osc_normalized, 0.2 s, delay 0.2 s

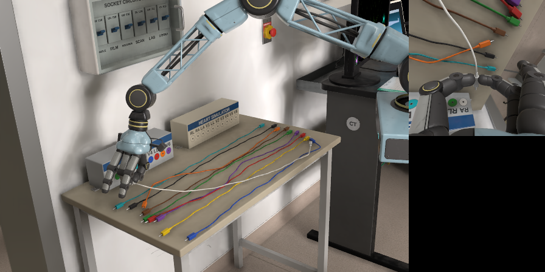R 907 184 56, 13 25 -96, 15 95 27, 4, tips 0 -16 157, 30 95 176, 0 12 159, -30 95 176. Base. Camera 260 1490 799, 27 -88 -38, -96 -27 -6

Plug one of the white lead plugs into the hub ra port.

[0.082, -0.047, -0.044, 0.007, 0.010, -0.049, 1.00, 0.000, 0.000, 0.000, 0.000, 0.000, 0.000, 0.000, 0.000, 0.000, 0.000, 0.000, 0.000, 0.000, 0.000, 0.000]
